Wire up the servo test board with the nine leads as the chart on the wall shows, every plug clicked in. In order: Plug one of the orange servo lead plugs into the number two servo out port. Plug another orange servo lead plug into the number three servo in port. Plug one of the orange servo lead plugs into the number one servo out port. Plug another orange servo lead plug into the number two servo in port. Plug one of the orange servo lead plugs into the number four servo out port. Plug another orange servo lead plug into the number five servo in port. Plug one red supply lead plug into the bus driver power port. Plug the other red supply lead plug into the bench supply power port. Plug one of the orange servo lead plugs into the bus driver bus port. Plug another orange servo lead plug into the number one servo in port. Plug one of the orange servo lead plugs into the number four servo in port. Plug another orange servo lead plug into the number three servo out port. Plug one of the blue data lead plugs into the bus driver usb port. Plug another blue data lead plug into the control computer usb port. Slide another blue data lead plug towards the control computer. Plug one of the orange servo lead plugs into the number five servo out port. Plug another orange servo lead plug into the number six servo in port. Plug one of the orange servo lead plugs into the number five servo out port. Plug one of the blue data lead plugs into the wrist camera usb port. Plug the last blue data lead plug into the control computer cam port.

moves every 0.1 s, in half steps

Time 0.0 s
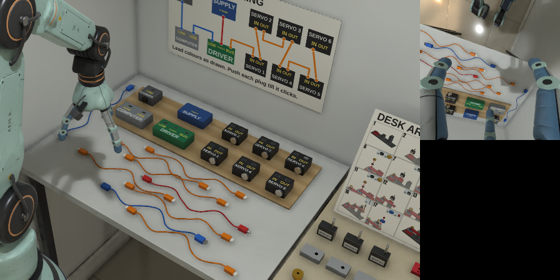C540 R441726523500600501430500571142t500418647i571541647m429541647e418613456

hold
B505498504
B517495515
B532491530
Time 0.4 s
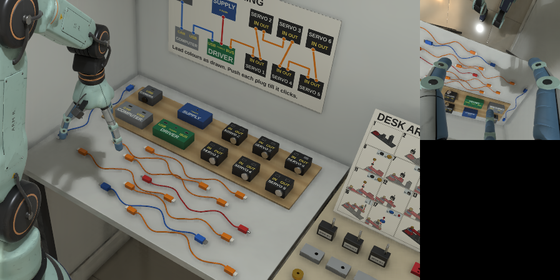C540 R442726525501600501428500569142t500418647i571541647m429541647e421613458

B544487540
B551486546
B549486544
B540489536
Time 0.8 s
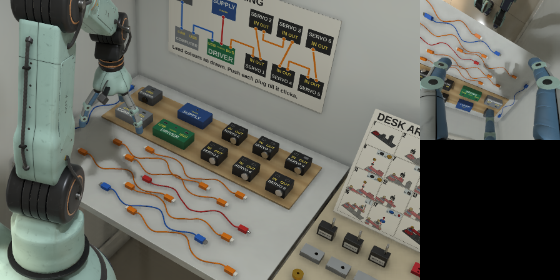C540 R451726541500600501419500559142t500418647i571541647m429541647e437613470

B526493524
B510497510
hold
hold
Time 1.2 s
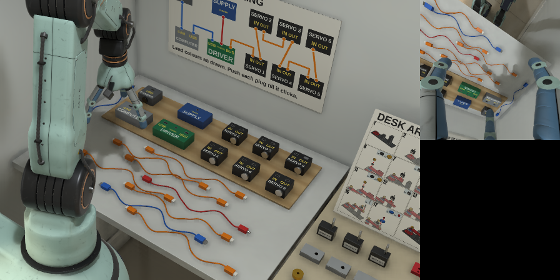C540 R451726544500600501418500557142t500418647i571541647m429541647e442613474

hold
hold
hold
hold
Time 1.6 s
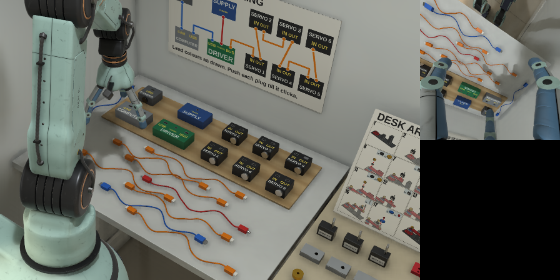C540 R452726544500600501418500557142t500418647i571541647m429541647e441613474

R500500500500502500500t500501500i499500500m501500500
R500500507498516496500t500512500i490494500m510494500
R499498513495528492500
R497498517494534491500t500510499i491495499m509495499
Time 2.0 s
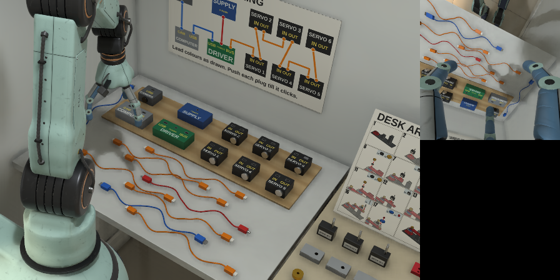C540 R451726546503600498426504567126t500429647i561535647m439535647e442614476

R498498518493536493500t500507499i491495499m509495499
R500498516491536492500t500506500i490495500m510495500
R500496516491536492500t500506500i490494500m510494500
R498496515491536495500t500506500i489494500m511494500
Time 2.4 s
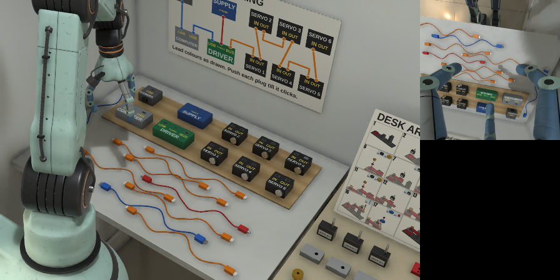C540 R451725549507599490448512585104t500437647i550529647m450529647e442616483

R498496515491536495500t500507500i490494500m510494500
R500498516490536496500t500508500i490494500m510494500
R500498516490536496500t500508500i490494500m510494500
R500496516490534496500t500509500i490494500m510494500
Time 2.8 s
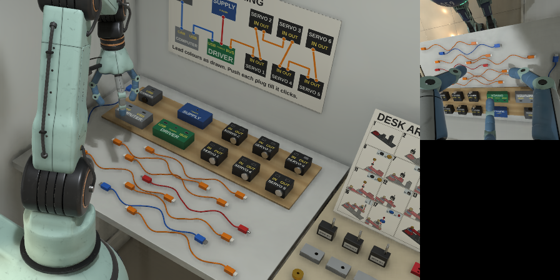C540 R451724552506598481473520594079t500446646i538522647m462522647e442618490

R500496516489534498500t500509500i490494500m510494500
R501496514489536498500t500511500i490494500m510494500
R502496515489536498500t500512500i490494500m510494500
R501496514488536500500t500512500i489494500m511494500
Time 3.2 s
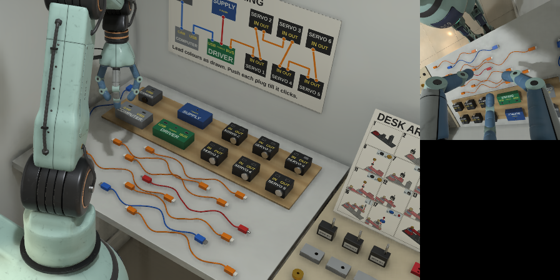C540 R451723555501596472499528596052t500460647i527515647m473515647e443621497

R501496514488536500500t500512500i490494500m510494500
R500496516490536501500t500512500i495497500m505497500
R501496514489536503500t500512500i496497500m504498500
R502496515489534503500t500502499i496498498m504498498
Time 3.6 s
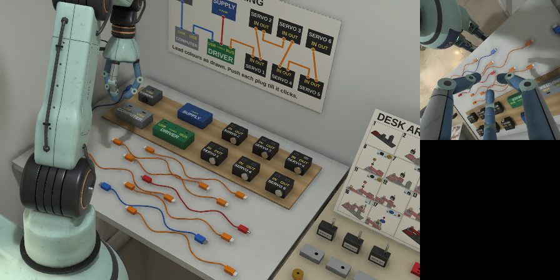C540 R451722558491593465525536590031t500475647i519511647m481511647e445625503

R502496515489536503500t500509496i484491493m516491493
R501496514491536504500t500503499i496498498m504498498
R502496513491536504500t500514496i487492493m513492493
R501496514491536506500t500499503i508504504m492504504
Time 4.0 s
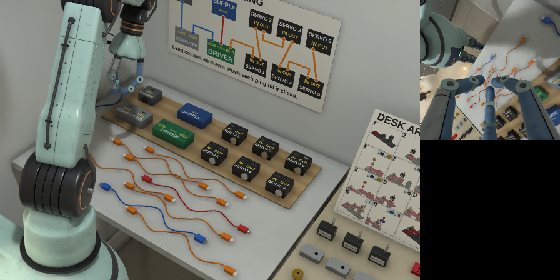C540 R451721562479590463546543577008t500483643i508505642m492505642e448629508

R501496514491536506500t500498501i504502502m496502502
R503496514491536506500t500496503i510506505m490506505
R503496514493536507500i505503502m495503502
R502496513493536507500
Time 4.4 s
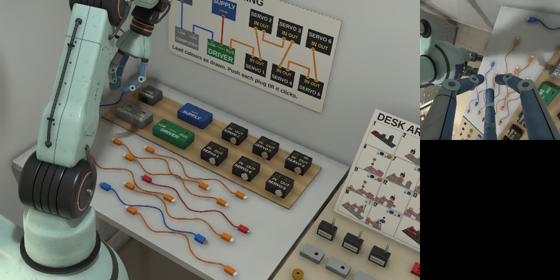C540 R451720565464587466563550560024t500480647i517510646m483510646e452631510

R501496514493536507500
R501496514493536507500
R502496513494536510500
R502496513495536511500
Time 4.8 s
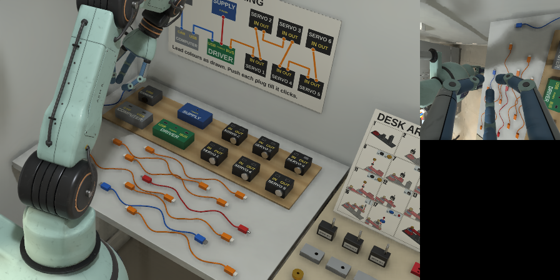C540 R451719568450582473573557538025t500480647i518510646m482510646e455633511

R502496513496536510500
R502496513496536510500
R502496513496536510500
R502498513498536511500
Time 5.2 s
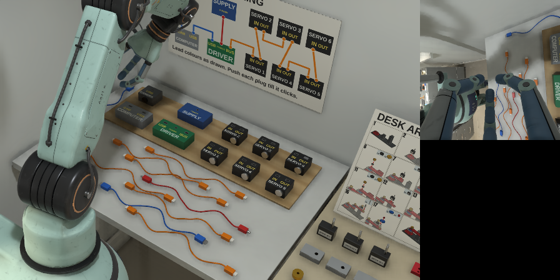C540 R451718571438577486576563516025t500480647i518510646m482510646e458632509

R500498512498536511500
R500496512498536511500
R500496512501536510500
R500498512501536510500
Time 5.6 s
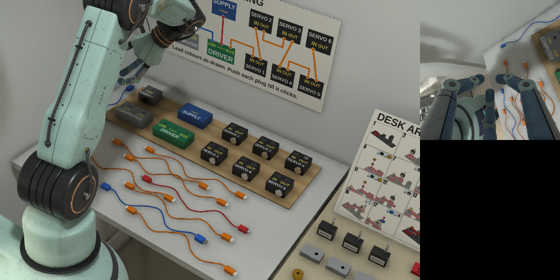C540 R450717575431572504572569496025t500480647i518510646m482510646e460630505

R500498512501536510500
R502500513503536511500
R501498514504536509500
R499500513504536509500
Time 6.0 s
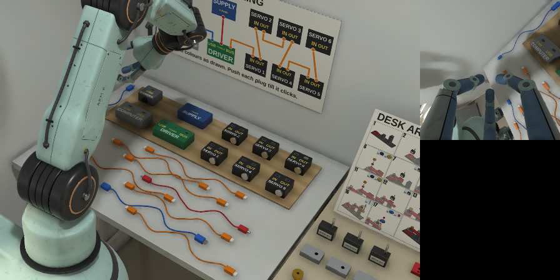C540 R450717578429566524563575479025t500480647i518510646m482510646e460628501

R498502511504536509500
R498502511504536509500
R498504511505534508500
R500504507504522505500
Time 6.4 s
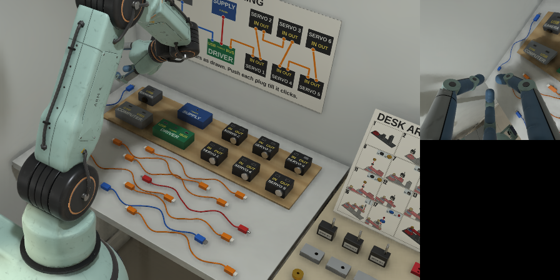C540 R450717581433561543551579467025t500480647i518510646m482510646e459625497

hold
hold
hold
hold
R498506499
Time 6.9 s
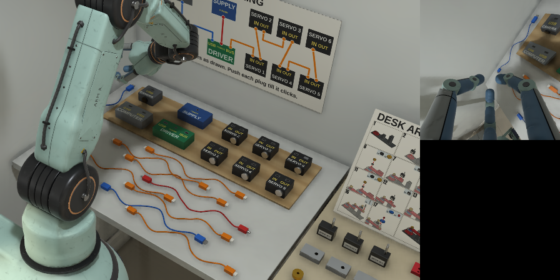C540 R450717581434560544550580466025t500480647i518510646m482510646e458624496

R498516499e499518497
R498528499e498532496
R498536496e497546493
R499536497e497546493
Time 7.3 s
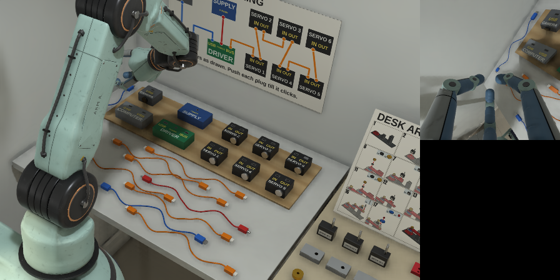C540 R450723581434560544550580466025t500480647i518510646m482510646e458630496

R502548501e499552497
R501550503e502550501
R501544503e500546500
R502540501e499544497
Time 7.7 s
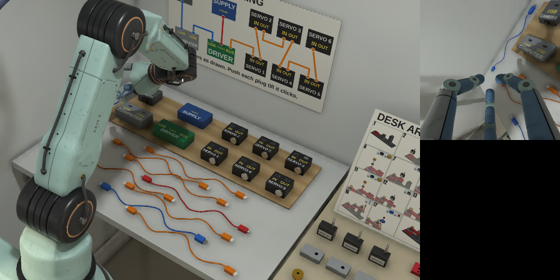C540 R450734581434560544550580466025t500480647i518510646m482510646e458641496

R500538500e499544497
R500540500e500542500
R500540500e500540500
R502540501e502540501
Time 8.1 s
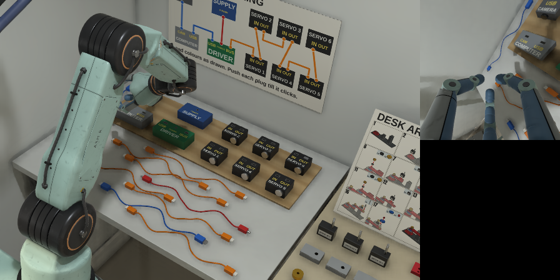C540 R450742581434560544550580466025t500480647i518510646m482510646e458650495

R502540501e502540501
R500542500e502542501
R499540502e500540500
R499542502e502540501
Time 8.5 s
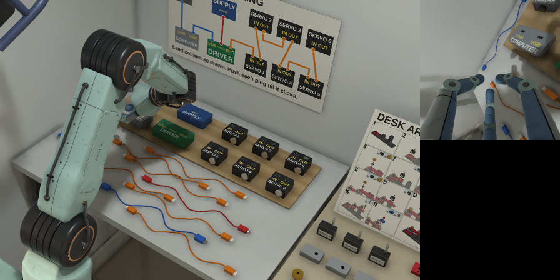C540 R450751581434560544550580466025t500480647i518510646m482510646e458659495

R502542501e503540502
R502542501e502540501
R500538500e500540500
R500542500e502540501
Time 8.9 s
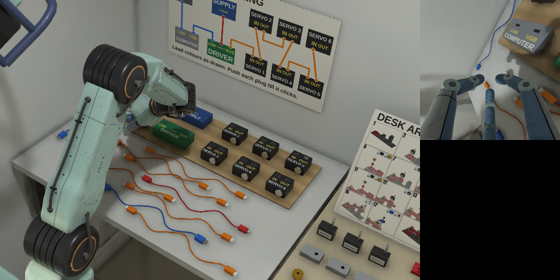C540 R450760581434560544550580466025t500480647i518510646m482510646e458668496

R500542500e502540501
R500540500e502540501
R500540500e502540501
R500538500e501540498
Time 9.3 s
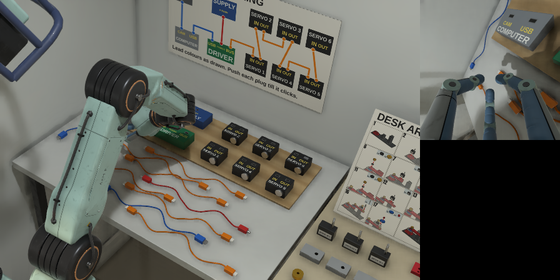C540 R450769581434560544550580466025t500480647i518510646m482510646e459676496

R500534500e499540497
R500530500e499538495
R500524500e499530495
R498514499e499516497
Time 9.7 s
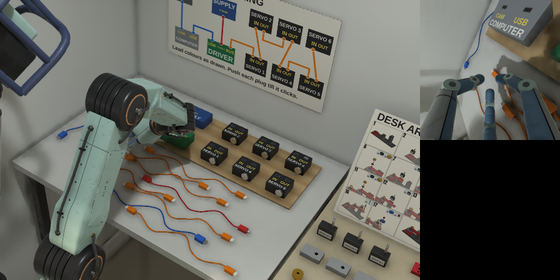C540 R450776581434560544550580466025t500480647i518510646m482510646e458684495

hold
hold
hold
hold
hold
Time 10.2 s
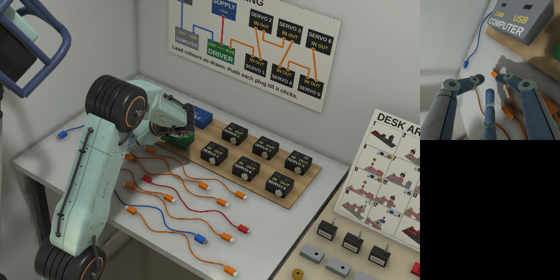C540 R450776581434560544550580466025t500480647i518510646m482510646e458684495

R492512505
R484522511
R481526516
R482526515502502501500
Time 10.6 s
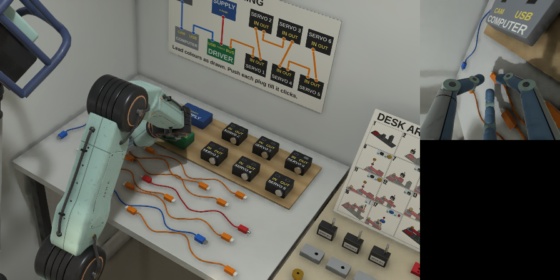C540 R447780583434560544550580466025t500480647i518510646m482510646e459686497

R488524509
R492522505500500500500
R497516501
R500510500
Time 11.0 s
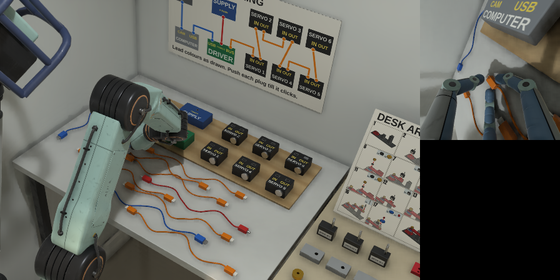C540 R446784585434560545550580467024t500480647i518509646m482509646e459688500

hold
Ri500503501m500503501
Ri500504501
Rm500504501
Rt500505500i496501501m504501501
Rm504500501
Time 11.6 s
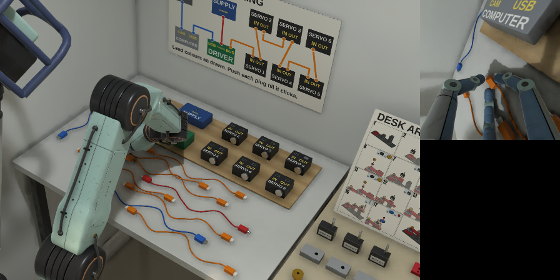C540 R446784584434560545550580467020t500482647i516507646m484507646e459688500

R497506501t500505500i495500501m505500501
R497506501t500505500i495499500m505499500
R498508499t500505500i499502500m501502500
R500510500t500505500
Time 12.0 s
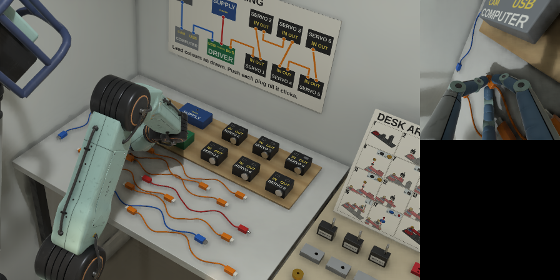C540 R446785584434560545550580467011t500488647i514504646m487504646e460688500

R500510500t500505500
R497512501t500505500
R497514501t500506496i492500497m508500497
R497516501t500516489i479493488m521493488
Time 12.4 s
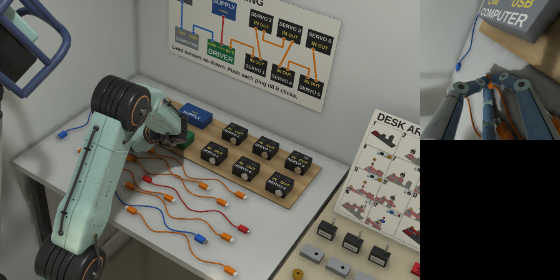C540 R446785585434560545550580467008t500490647i513502645m487502645e460688501

R497518501t500525481i469488477m531488477
Rt500528481i468488476m532488476
Rt500527482i469488476m532488476
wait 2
Rt500493499
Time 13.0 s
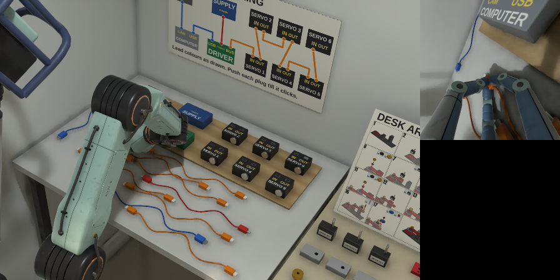C540 R446786585433559546549581467006t500491645i512501644m488501644e460688501

Rt500489499
Rt500491497
Rt500493498i469495478m531495478
Rt500500499i469498479m531497479
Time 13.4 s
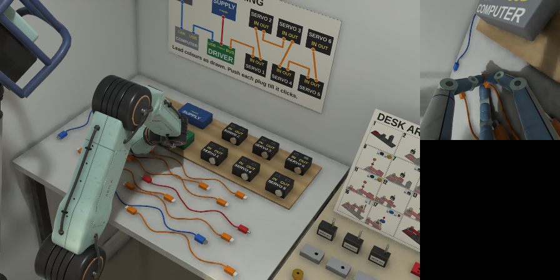C540 R446787585434560545550580467016t500479643i512493642m489493642e460689502

Rt500507501
hold
hold
R500504500
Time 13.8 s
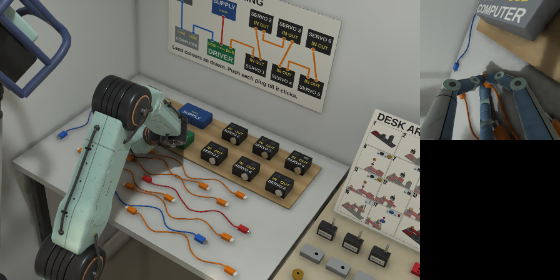C540 R446787585434560545550580467014t500482646i512494642m489494643e460689502

hold
hold
R500494500
R500482500
R500472500
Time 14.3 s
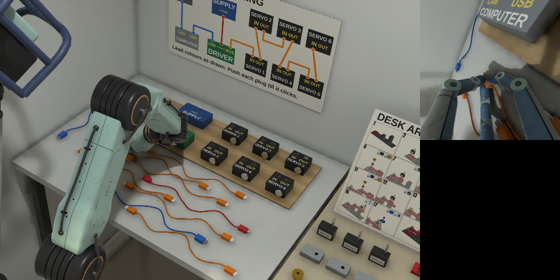C540 R446785585434560545550580466013t500483645i512495643m489495643e460688501

R498468499
R500464500
R500464500
R500478500
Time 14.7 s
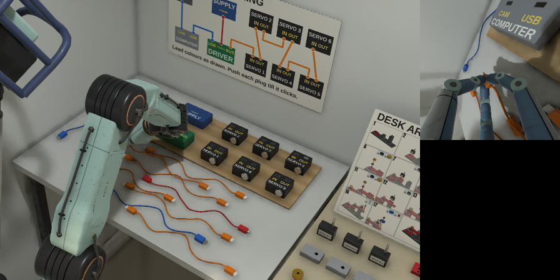C540 R445777585434560545550580467013t500483645i512495643m489495643e458685497

R500492500
hold
hold
R514482504495488492500
R528466508490478482500
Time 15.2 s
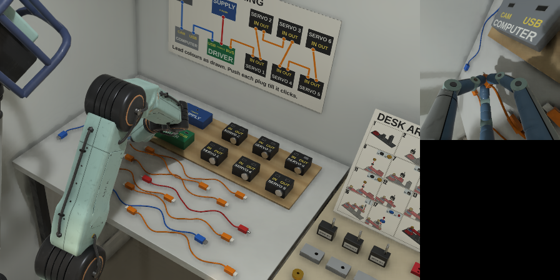C540 R447775585434562542553578467013t500483645i512495643m489495643e458685497

R540466508487474478500
R546472509489472477500
R550476510490472478500
R549480509491474476500
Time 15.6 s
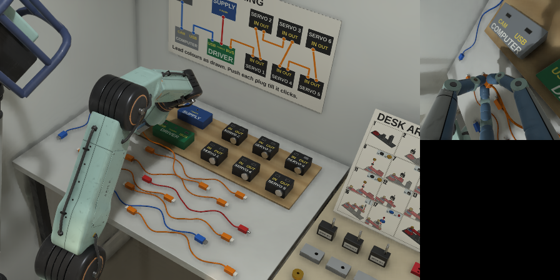C540 R456769586439576523571565474013t500483645i512495643m489495643e459688500

R550482510492474474500
R550484510494474475500
R553486509496474476500
R551488508497472475500
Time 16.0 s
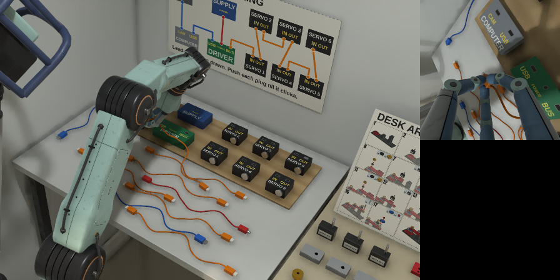C540 R468766587451587508586550486013t500483645i512495643m489495643e462692506

R549488509497472475500
R550488510498472476500
R550490510501474475500
R550492507502474473500
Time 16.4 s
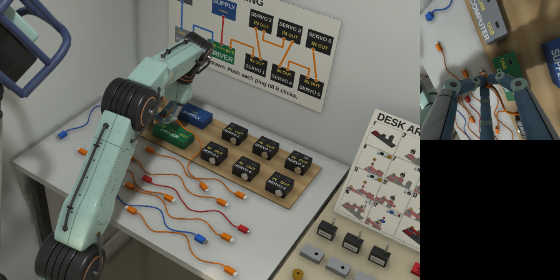C540 R480763589467595499594533505012t500483645i512495643m489495643e463697512

R550490507504474474500
R551492508504474474500
R554494507504472474500
R551494508506472475500
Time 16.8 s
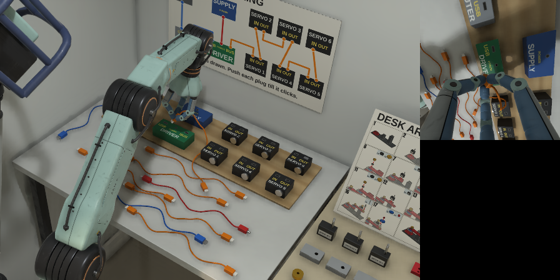C540 R491762590486599497596514524013t500483645i512495643m489495643e463699514

R552494506508472475500
R552494506510474476500
R551496505512474477500
R551496505512474477500
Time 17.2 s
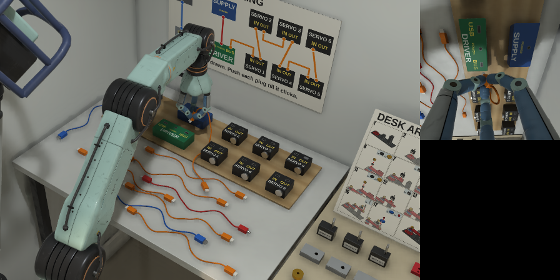C540 R503761591504600503590495544012t500483645i512495643m489495643e463697512

R552498503514472478500
R552498506515472479500
R553500505515474479500
R553502505517474480500
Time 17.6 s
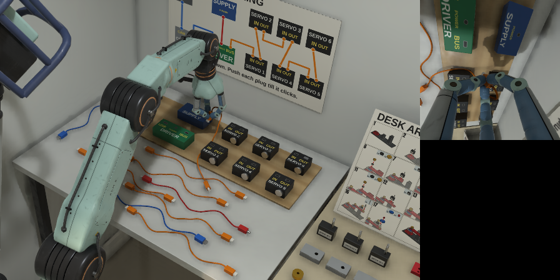C540 R515760593518597515577476559012t500483645i512495643m489495643e463694507

R553504505519474481500
R553504505520474482500
R553506505520472482500
R553512505520472482500
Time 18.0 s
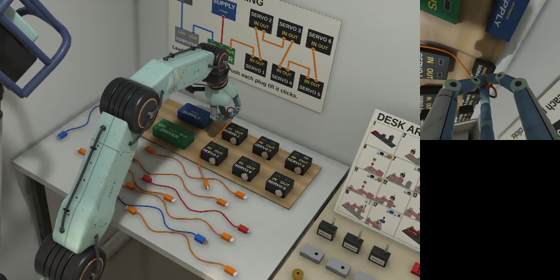C540 R527761594526591533559458569012t500483645i512495643m489495643e464691502

R552518503521474485500
R546524502522476487500
R535526500514484492500
R521526501
